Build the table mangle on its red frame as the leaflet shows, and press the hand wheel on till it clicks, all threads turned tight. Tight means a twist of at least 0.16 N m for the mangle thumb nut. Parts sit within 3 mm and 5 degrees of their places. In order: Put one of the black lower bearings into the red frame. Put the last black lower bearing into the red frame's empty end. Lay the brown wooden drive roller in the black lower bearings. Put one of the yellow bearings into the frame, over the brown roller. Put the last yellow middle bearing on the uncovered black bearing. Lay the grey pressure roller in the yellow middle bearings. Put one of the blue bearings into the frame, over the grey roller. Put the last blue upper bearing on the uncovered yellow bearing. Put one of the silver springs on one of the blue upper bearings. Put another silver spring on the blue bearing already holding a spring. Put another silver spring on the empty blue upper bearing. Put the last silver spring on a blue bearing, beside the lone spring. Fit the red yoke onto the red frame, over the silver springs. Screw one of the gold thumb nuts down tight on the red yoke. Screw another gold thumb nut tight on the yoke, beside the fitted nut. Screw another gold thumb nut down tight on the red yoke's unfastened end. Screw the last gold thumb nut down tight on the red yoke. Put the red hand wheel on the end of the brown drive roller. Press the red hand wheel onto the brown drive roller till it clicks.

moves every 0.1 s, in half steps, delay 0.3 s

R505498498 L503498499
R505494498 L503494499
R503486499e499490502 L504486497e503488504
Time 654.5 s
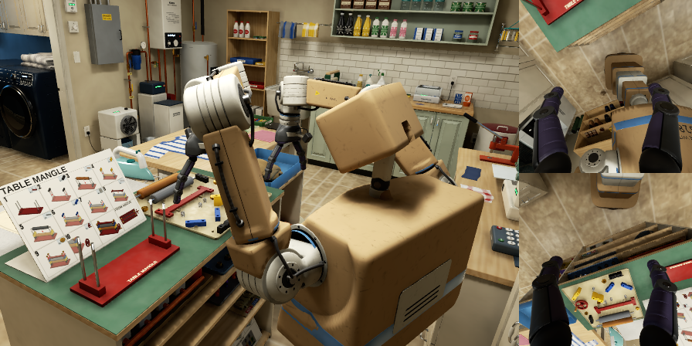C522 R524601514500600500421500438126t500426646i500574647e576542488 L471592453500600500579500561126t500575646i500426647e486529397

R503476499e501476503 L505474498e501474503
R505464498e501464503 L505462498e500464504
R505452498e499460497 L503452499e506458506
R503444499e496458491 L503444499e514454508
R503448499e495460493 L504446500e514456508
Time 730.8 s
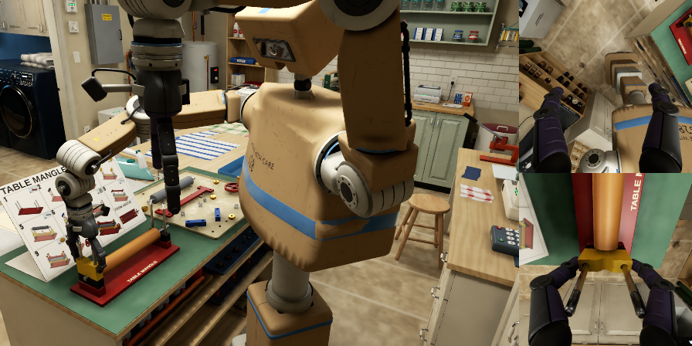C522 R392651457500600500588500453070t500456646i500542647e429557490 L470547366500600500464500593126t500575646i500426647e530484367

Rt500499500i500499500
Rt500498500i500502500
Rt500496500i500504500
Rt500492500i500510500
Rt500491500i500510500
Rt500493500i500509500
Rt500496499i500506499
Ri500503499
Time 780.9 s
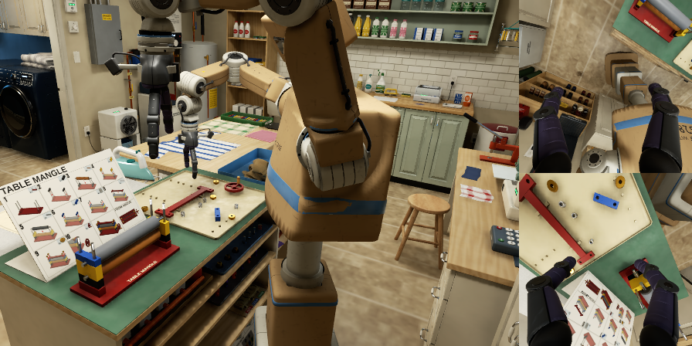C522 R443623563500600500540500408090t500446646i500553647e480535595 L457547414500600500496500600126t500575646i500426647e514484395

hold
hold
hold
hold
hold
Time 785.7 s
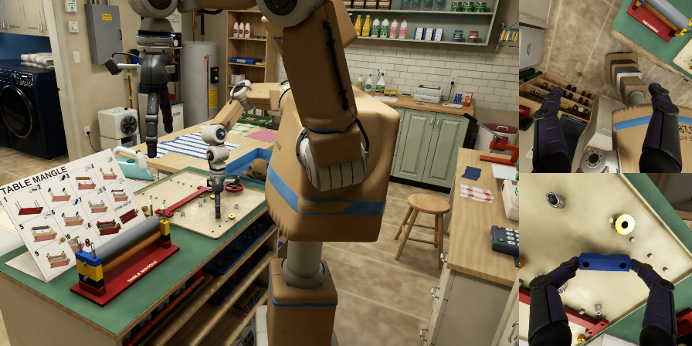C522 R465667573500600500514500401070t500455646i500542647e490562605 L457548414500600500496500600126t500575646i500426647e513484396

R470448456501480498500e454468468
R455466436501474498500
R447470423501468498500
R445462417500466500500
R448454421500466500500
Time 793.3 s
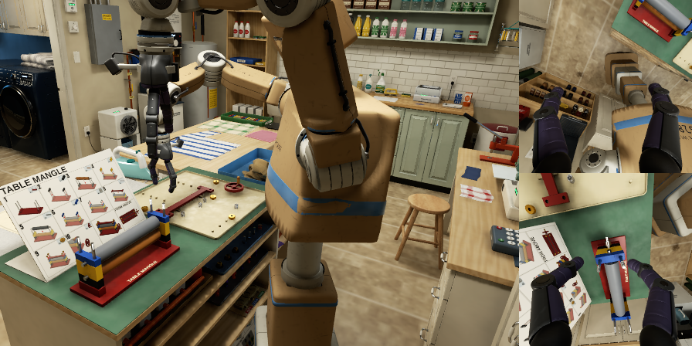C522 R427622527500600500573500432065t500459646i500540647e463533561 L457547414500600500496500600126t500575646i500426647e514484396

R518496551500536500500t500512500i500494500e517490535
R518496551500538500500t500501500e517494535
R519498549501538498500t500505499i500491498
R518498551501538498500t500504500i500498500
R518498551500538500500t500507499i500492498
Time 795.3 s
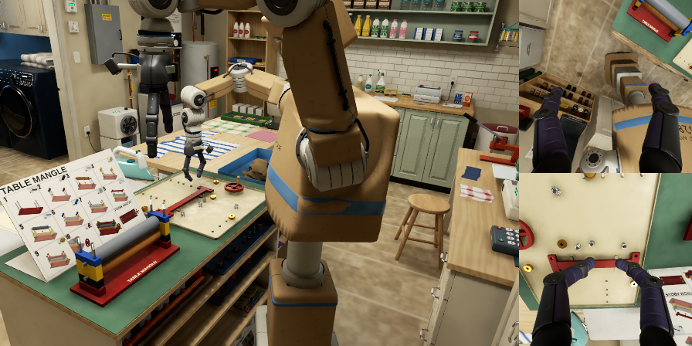C522 R443639583500600500443500418029t500477646i500523646e486545602 L457547414500600500496500600126t500575646i500426647e514484396

R508564518499514502500
R505556507500506500500
R503532499
hold
R504496497
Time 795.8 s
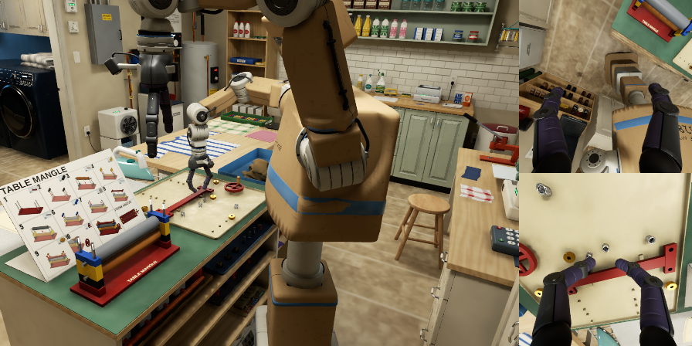C522 R445656592501600500426500433029t500477646i500523646e488554604 L457547414500600500496500600126t500575646i500426647e513484396

hold
hold
hold
R502496497
R501494494
hold
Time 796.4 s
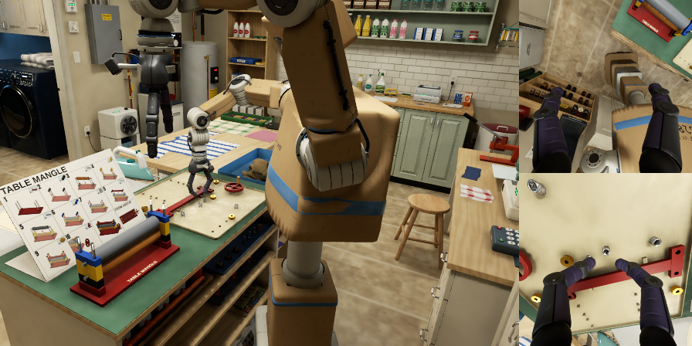C522 R446659592500600500426500433029t500477646i500523646e487556604 L457547414500600500496500600126t500575646i500426647e514484396

hold
hold
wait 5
R503516499
R503534499499500502500
R503540499
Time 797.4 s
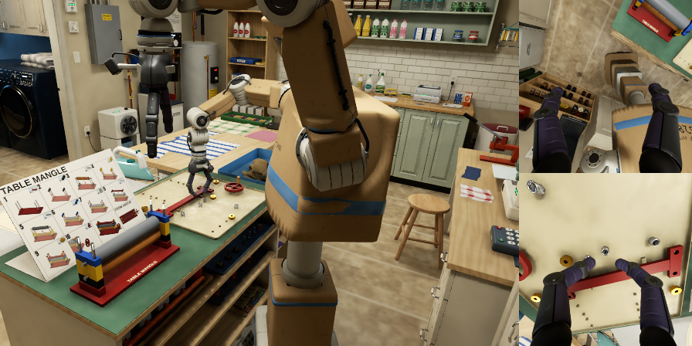C522 R445659591500600500426500433029t500477646i500523646e487556603 L457547414500600500496500600126t500575646i500426647e513484396

R503538499
R503534499
R504528497
R502516497
hold
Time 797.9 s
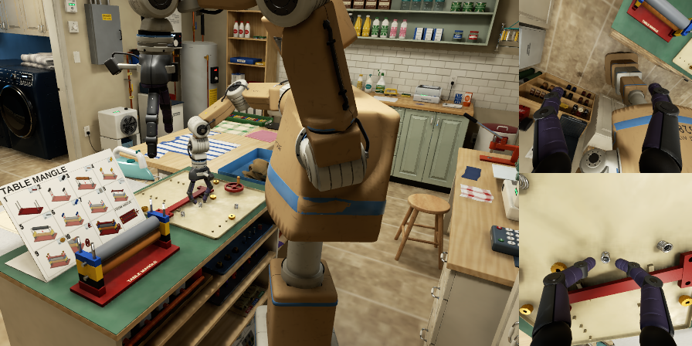C522 R446669592500600500426500433029t500477646i500523646e486561602 L457547414500600500496500600126t500575646i500426647e513484396

hold
hold
R503494499t500504500i500495500
R504494500
Rt500504500i500495500
R504496497t500504500i500495500
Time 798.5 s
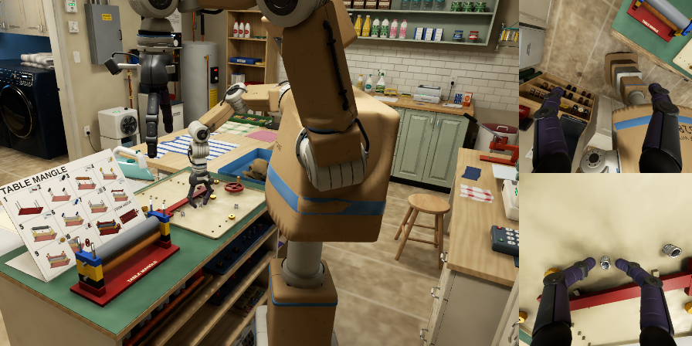C522 R445672592500600500426500433029t500477646i500523646e485564600 L457547414500600500496500600126t500575646i500426647e514484396

Rt500504500i500495500
Rt500504500i500495500
Rt500504500i500495500
Rt500501500i500498499
Rt500503498i500493497
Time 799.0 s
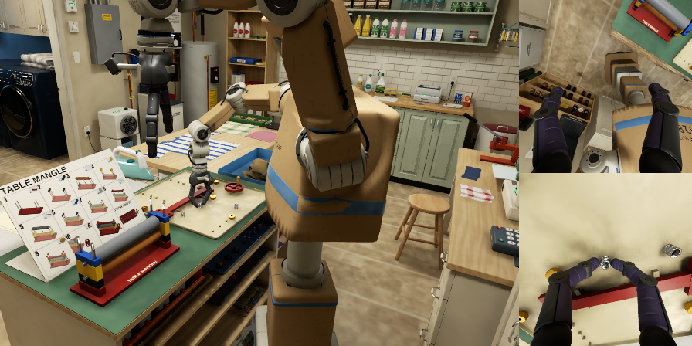C522 R446672592500600500426500433015t500484646i500515647e485563601 L457547414500600500496500600126t500575646i500426647e513484396

R503492499t500507497i500488495
R503466499t500509496i500486494e498478503
R502436497
R501414494t500509497
R501406489501498498500
R492414473501496498500
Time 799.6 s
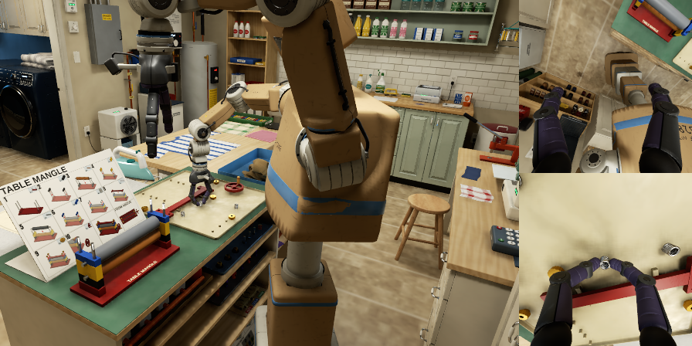C522 R446669592500600500426500433011t500485645i500513646e485561601 L457548414500600500496500600126t500575646i500426647e513484396

R481428451501494498500
R471448429501490498500
R462460415501488498500
R459464409500488500500e442478443
R462466408500488500500
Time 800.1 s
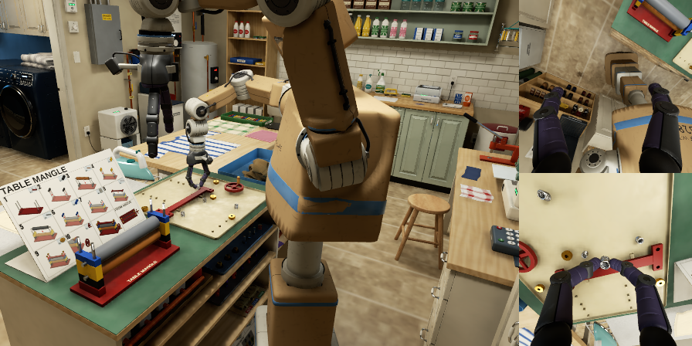C522 R443648586499600500428500431011t500485646i500512646e487551604 L457547414500600500496500600126t500575646i500426647e513484396

R463466406500486500500
R464466409498486499500
R463466411498488499500
R462466408500488500500
R464466409499486502500
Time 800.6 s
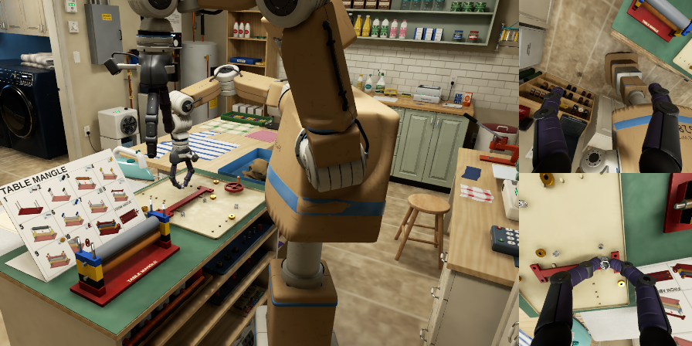C522 R432639563500600501436500423011t500485646i500512646e473546589 L457547414500600500496500600126t500575646i500426647e514484396

R464466409499486502500e467480406
R463466411500488500500e473474396
R462466412501488503500e479480390
R468472425501490503500e487492404
R478478444499492502500
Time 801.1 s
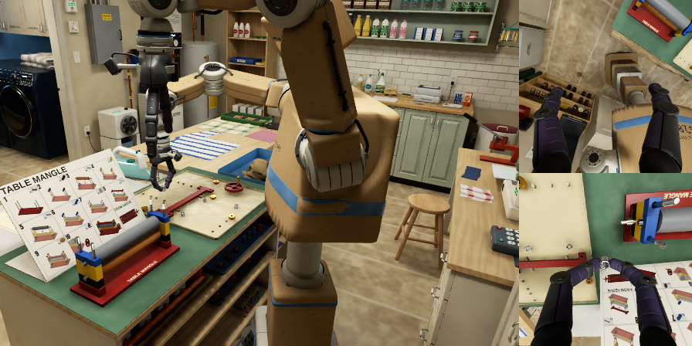C522 R421631539500600500446500416011t500485646i500512646e463542568 L457548414500600500496500600126t500575646i500426647e514484396

R490486469
hold
hold
hold
hold
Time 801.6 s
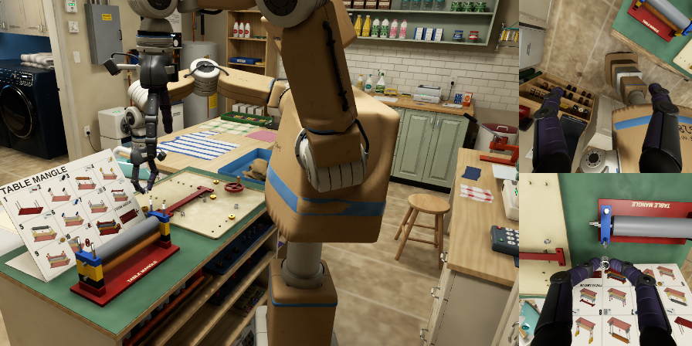C522 R413624521500600500453500412011t500485646i500512646e460538547 L457548414500600500496500600126t500575646i500426647e514484396

hold
R506498501
R507498504
hold
hold
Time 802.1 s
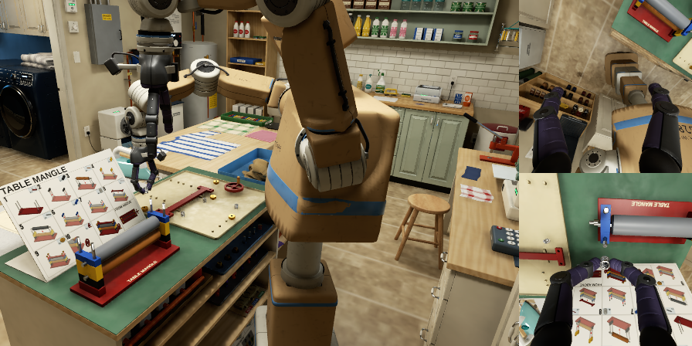C522 R413625522499600500453500412011t500485646i500512646e460538547 L457548414500600500496500600126t500575646i500426647e514484396

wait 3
R504498500
hold
hold
R518504492
R529510484
R526514487
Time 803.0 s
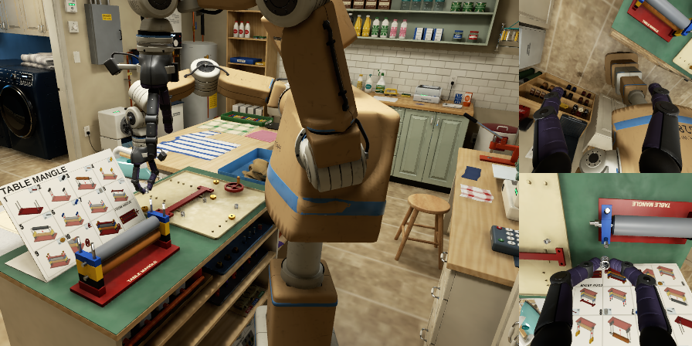C522 R413625522499600500453500412011t500485646i500512646e460538548 L457548414500600500496500600126t500575646i500426647e514484396

R515516494
R507520499501500498500
R503526502
R504532500
R504538500
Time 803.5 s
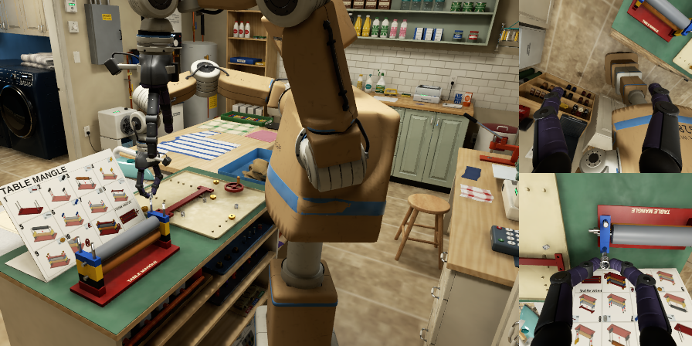C522 R417628519499600500453500412011t500485646i500512646e459540550 L457547414500600500496500600126t500575646i500426647e514484396

R504538500
R503534502t500510496i500488495
R504520500
hold
hold
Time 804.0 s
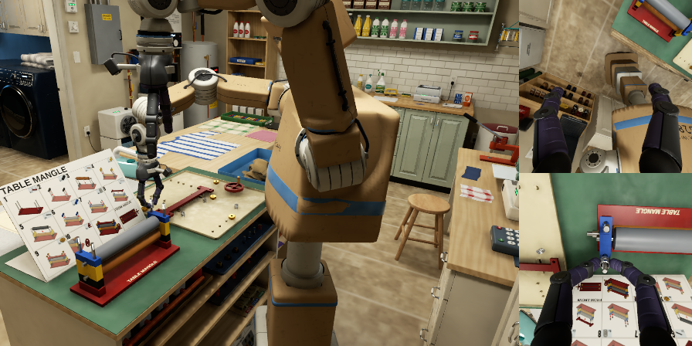C522 R417638519500600501453501412011t500485646i500512646e458546548 L457548414500600500496500600126t500575646i500426647e514484396

R504494500t500507497i500491497
R504488500t500502499i500497499
R504462500t500499500i500501500
R505438503t500497500i500503500
R511426509t500495500i500504500
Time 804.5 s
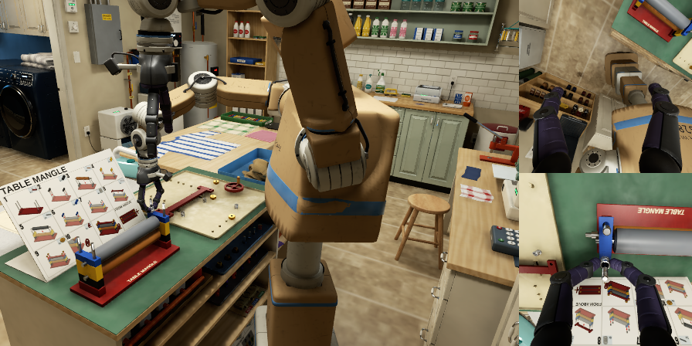C522 R417640519500600500453500412012t500485645i500513646e458548548 L457548414500600500496500600126t500575646i500426647e514484396

R522434519t500492500i500509500e511452529
R539468542t500494500i500507500
R556504563
R565528573
R570534575
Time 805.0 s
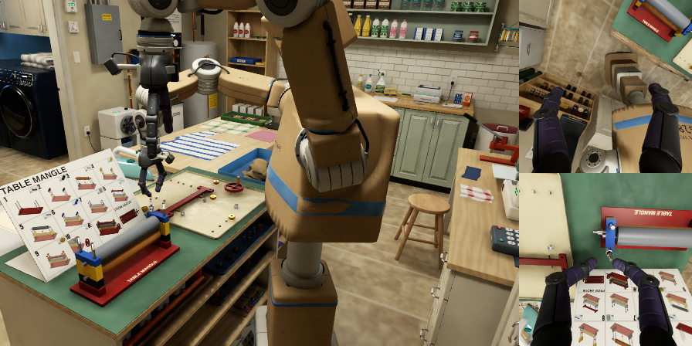C522 R420625522499600500453500412025t500478646i500520647e460538553 L457548414500600500496500600126t500575646i500426647e514484396

R568534575
R570534575
R569534573
R568534572e545518571
R568534572e550518567
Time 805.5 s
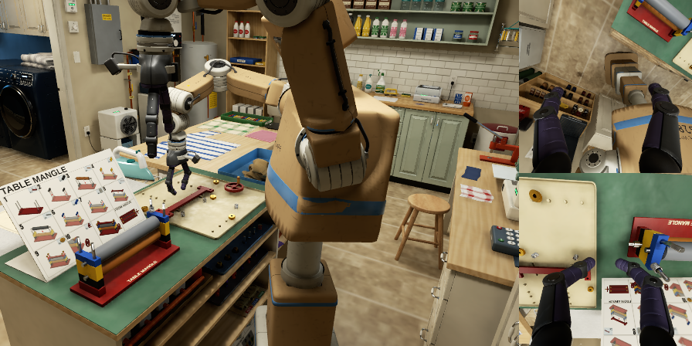C522 R438633542499600500453500412030t500476646i500523647e467540578 L457547414500600500496500600126t500575646i500426647e514484396

R570534575500498500500e559522567
R569532573e565526564
R568532575e570522559
R568526575e580526558
R569516573e589528554
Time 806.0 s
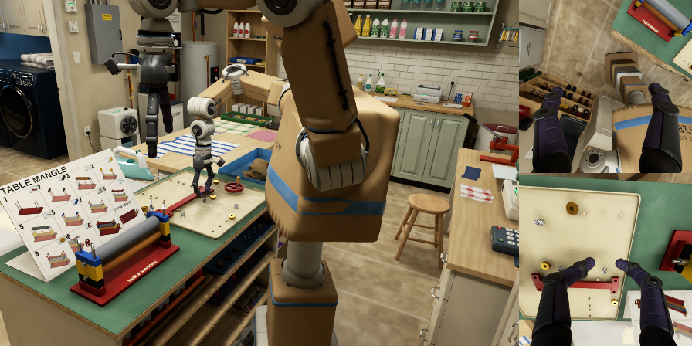C522 R456643562499600500454500411030t500476646i500523647e481546598 L457547414500600500496500600126t500575646i500426647e513484396

R573510575
R572506576
R561516563
R546532549
R527544529
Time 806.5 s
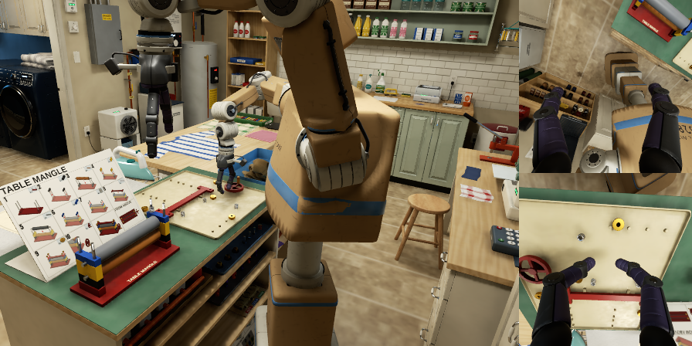C522 R475649583499600500454499411030t500476646i500523647e506553614 L457547414500600500496500600126t500575646i500426647e513484396

R511546513
R503530502500500500500
hold
hold
hold
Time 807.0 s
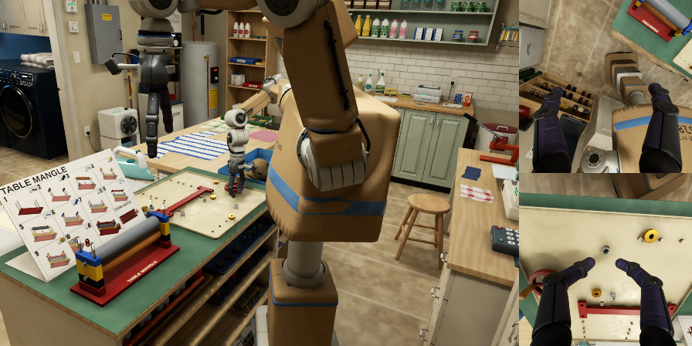C522 R483660592500600500454500411030t500476646i500523647e518557617 L457548414500600500496500600126t500575646i500426647e513484396

hold
hold
R500496496
R500496496
R500496496
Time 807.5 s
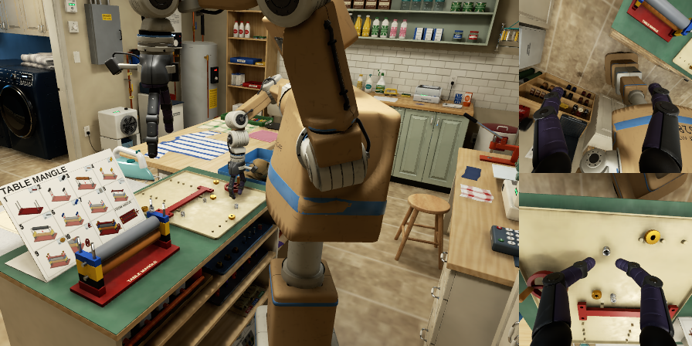C522 R483660592500600500454499411030t500476646i500523647e518557617 L457547414500600500496500600126t500575646i500426647e513484396

hold
hold
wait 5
R503522499
R503546499501502498500e473514492
R504554500e469522490
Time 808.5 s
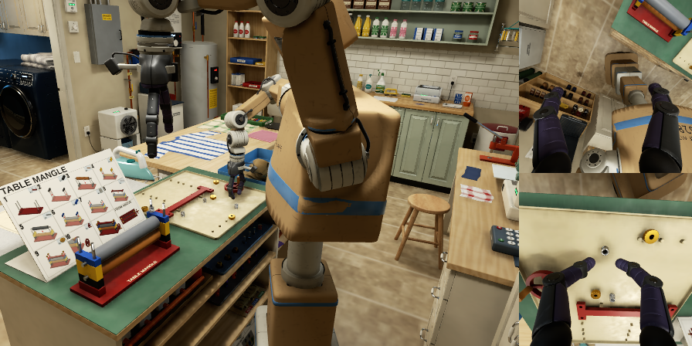C522 R482660592500600500454499411030t500476646i500523647e518557617 L457548414500600500496500600126t500575646i500426647e513484396

R503548499
R501526498
hold
R504496497
hold
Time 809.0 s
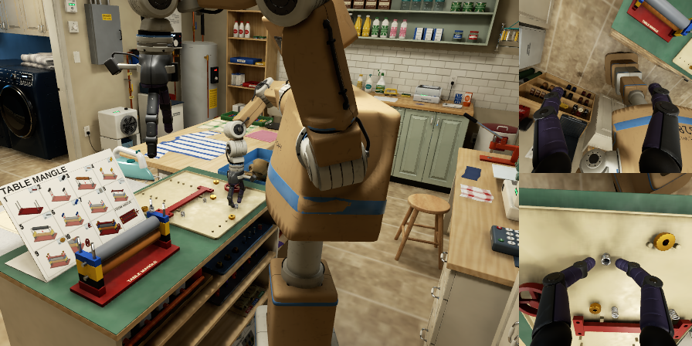C522 R482672592501600500453500412030t500476646i500523647e511561615 L457548414500600500496500600126t500575646i500426647e513484396

Rt500504500i500495500
hold
R501496498501498503500t500504500i500495500
Rt500504501i500495500
Rt500504501i500495500
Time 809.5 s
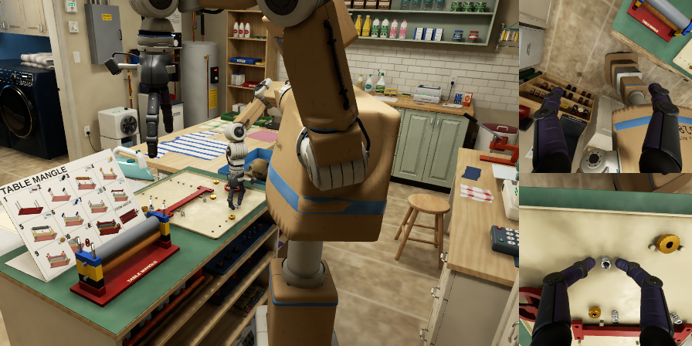C522 R483672592500600500453500412028t500477646i500522647e511561615 L457547414500600500496500600126t500575646i500426647e513484396

Rt500504500i500495500
Rt500506500i500495500
Rt500501500i500499500
Rt500504498i500494497
Rt500507496i500488494
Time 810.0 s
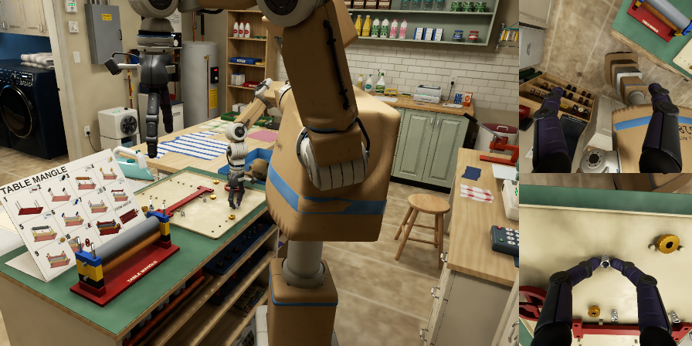C522 R483672592499600500454500411014t500484646i500515647e512561615 L457548414500600500496500600126t500575646i500426647e513484396

R503492499t500510495i500485493
R503464499t500510496i500486494
R502430497i500487495
R501410494
R496404486
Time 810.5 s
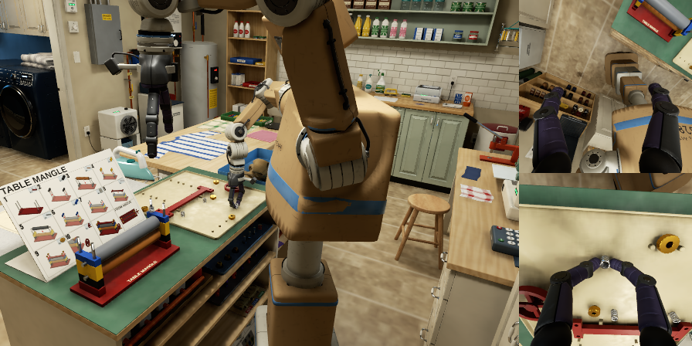C522 R483671592499600500454500411011t500485645i500513646e514560616 L457548414500600500496500600126t500575646i500426647e513484396

R482426467
R464454446
R447474427
R438484413e390494464
R439484409e389490452
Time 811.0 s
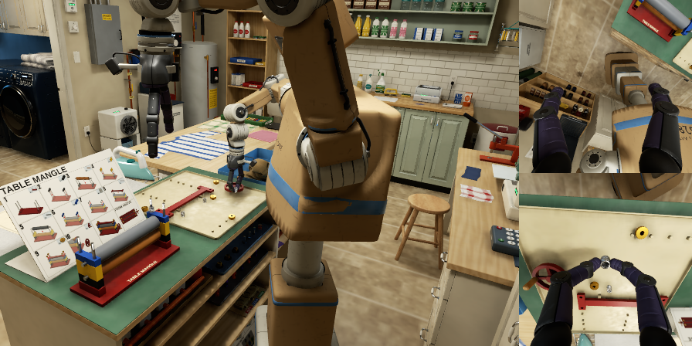C522 R481651589498600500454499411011t500486645i500513646e519556617 L457547414500600500496500600126t500575646i500426647e513484396

R441478412
R441470412e408480440
R441464412e413466431
R440460414e421460424
R442460415e432460421
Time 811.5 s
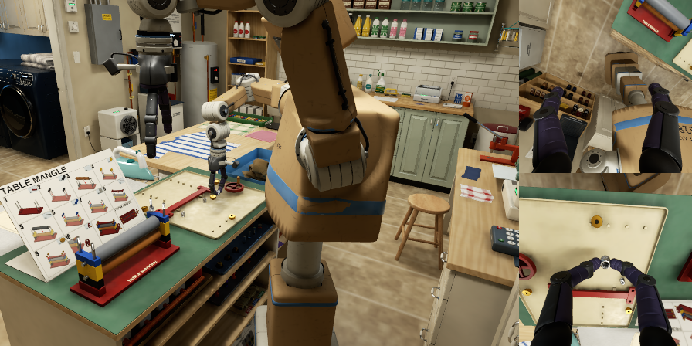C522 R464647568499600501454500411011t500486645i500513646e492554607 L456548414500600500496500600126t500575646i500426647e513484396

R440460414e440464419
R442462415497500501500e451460416
R441460412
R442460415
R442460415
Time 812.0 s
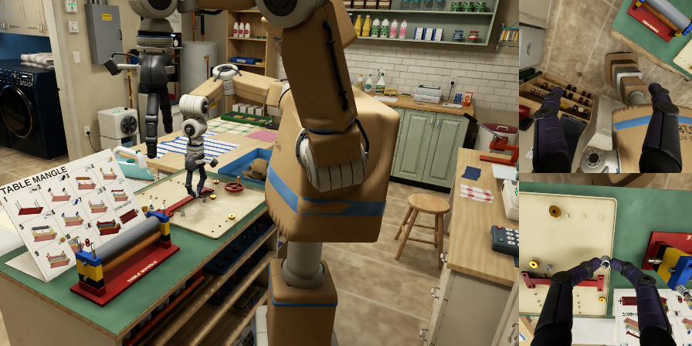C522 R448637545500600501454500411011t500486645i500513646e472545587 L457548414500600500496500600126t500575646i500426647e513484396

R443462418
R454468431
R466474447e491482426
R482484471
R496492491
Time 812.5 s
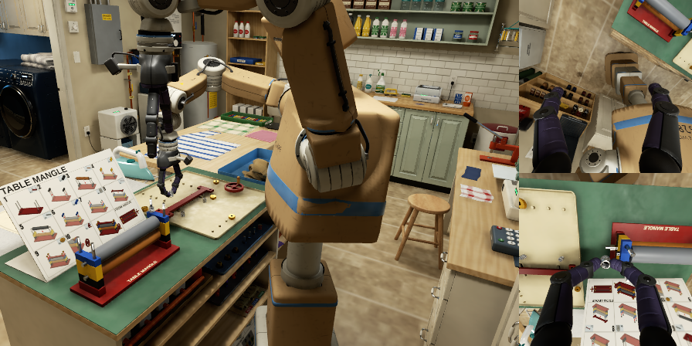C522 R431627523500600500454500411011t500486645i500513646e462538562 L457547414500600500496500600126t500575646i500426647e514484396

hold
R503498504
hold
hold
R503498502
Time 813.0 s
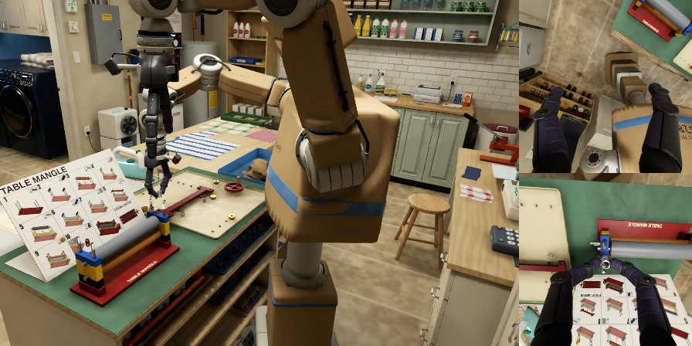C522 R426624515499600499454499411011t500486645i500513646e461535553 L457548414500600500496500600126t500575646i500426647e514484396

R504500505
hold
hold
hold
R504496500
hold
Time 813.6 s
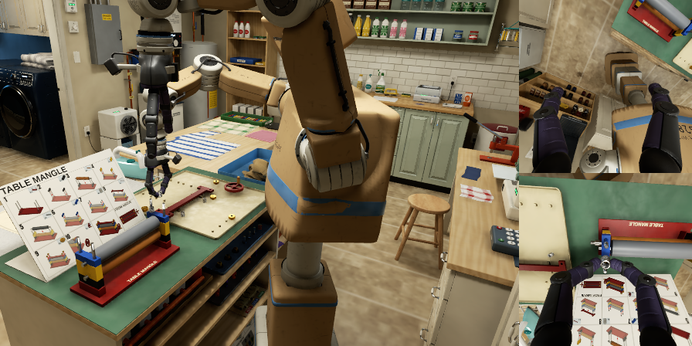C522 R426624516499600499454499411011t500486645i500513646e461535554 L457548414500600500496500600126t500575646i500426647e514484396

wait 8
R516506493
R524514486
R520518488
R512518495
R505520498
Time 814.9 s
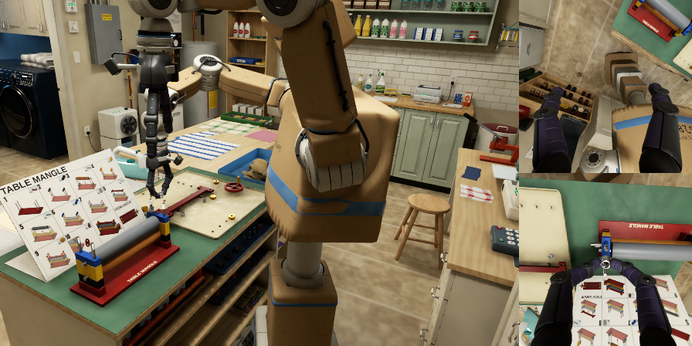C522 R427626515499600500454499411011t500486645i500513646e461536554 L457548414500600500496500600126t500575646i500426647e514484396

R503526499
R502532501
R503536502
R503538502
R503532502
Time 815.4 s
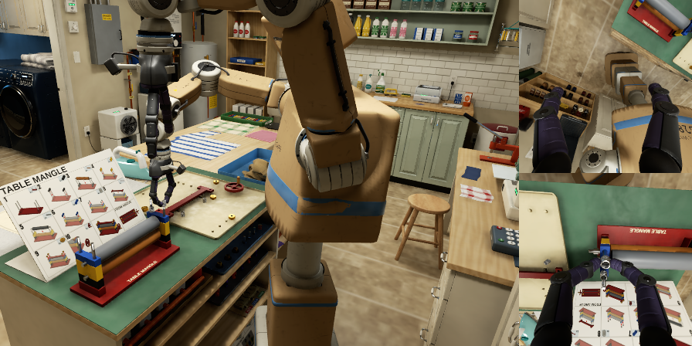C522 R429633513500600500454499411011t500486645i500513646e459541553 L457548414500600500496500600126t500575646i500426647e514484396

R502518501
hold
hold
R504496500
Rt500506498i500489496
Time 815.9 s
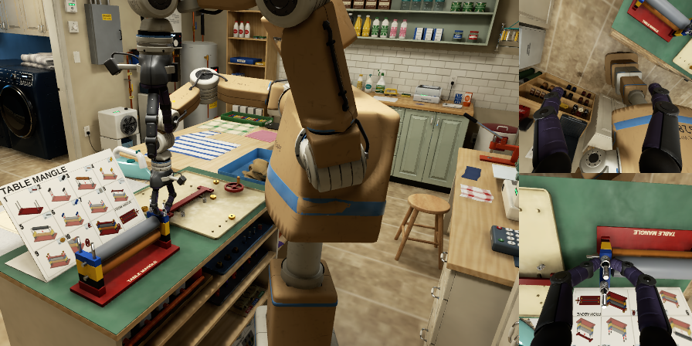C522 R429641514500600499454499411011t500486645i500513646e459546552 L457548414500600500496500600126t500575646i500426647e514484396

R502494501t500502500i500496499
R502488501t500499500i500501500
R504462500t500497500i500503500
R503436502t500495500i500505500
R507426513t500492500i500509500e510448508
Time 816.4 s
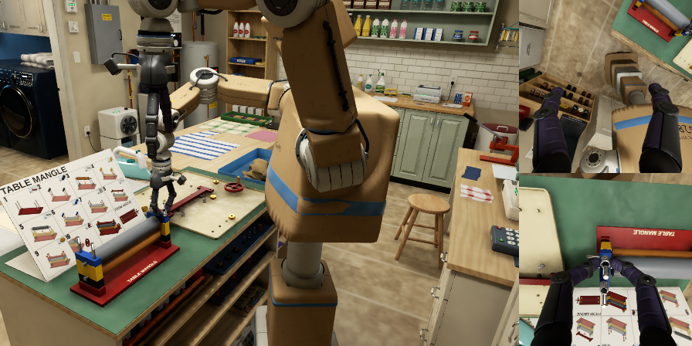C522 R429640514499600499454499411012t500485646i500513646e459546553 L457548414500600500496500600126t500575646i500426647e514484396

R511434529501498498500t500495500i500507500e512454520
R515466559t500497500
R521502585501496498500
R524522600501494498500
R526528606501494498500
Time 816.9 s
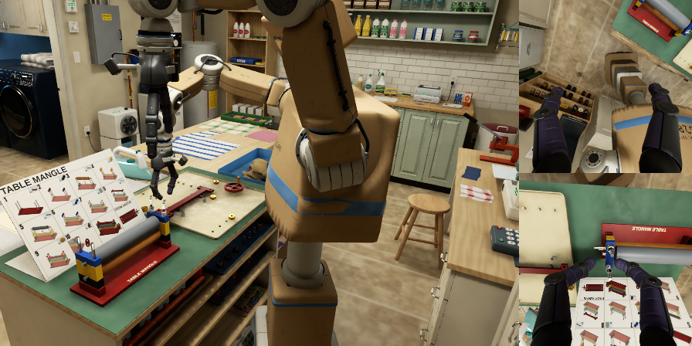C522 R431625520499600500454499411029t500477646i500522646e462535560 L457548414500600500496500600126t500575646i500426647e514484396

R525528603500494500500
R525528603500494500500e535512572
R526528601503494499500
R524528600502494501500
R525528603500494500500
